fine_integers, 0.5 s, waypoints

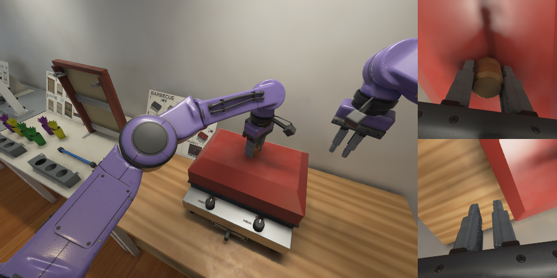R 527 -244 1127, 0 0 -100, 47 88 0, 18. L 593 -39 1014, 0 0 -100, -80 60 0, 37. Base. Camera 133 18 1444, 74 17 -65, 22 -98 0
52686,-24414,112683,7586,30482,-14,1812,59338,-3917,101385,-14080,28067,75,3683,0,0,0

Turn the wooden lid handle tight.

52691,-24422,112676,7578,30482,-39,1812,59257,-3955,101272,3638,31162,52,3,23,0,-2
